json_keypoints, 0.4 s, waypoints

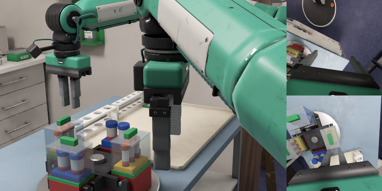R 681 -55 1059, 0 0 -100, 93 -38 0, 24. L 378 329 1133, 0 0 -100, 0 100 0, 110. Base. Camera 306 843 1354, 20 -94 -28, -98 -20 -2
{"right": {"points": [680.6, -54.9, 1179.5, 660.5, -46.7, 1059.4, 701.4, -63.4, 1059.5]}, "left": {"points": [378.4, 328.9, 1252.8, 378.2, 393.8, 1132.7, 378.2, 263.8, 1132.8]}, "base": [0.0, 0.0, 0.000]}

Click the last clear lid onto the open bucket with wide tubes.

{"right": {"points": [662.6, -155.5, 1173.4, 645.4, -142.3, 1053.3, 681.0, -168.6, 1053.5]}, "left": {"points": [379.0, 327.8, 1252.8, 378.8, 392.8, 1132.9, 378.8, 262.8, 1132.8]}}
